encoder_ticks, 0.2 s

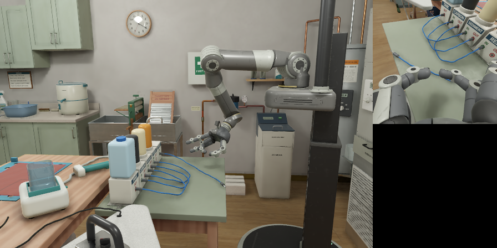R joints -30 80 -33 128 -14 -119 125, 436 152 824, 27 78 -56, 96 -27 9, 17, tips 0 -21 158, 30 125 157, 0 19 160, -30 117 163. Torso joints 873. Camera -16 1428 1276, 40 -89 -21, -92 -40 -2
1706,2960,1671,3502,1884,695,3466,17,0,-21,158,30,125,157,0,19,160,-30,117,163,873

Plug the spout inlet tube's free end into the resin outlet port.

1659,2975,1640,3492,1840,674,3454,17,0,-21,158,30,125,157,0,19,160,-30,122,159,872
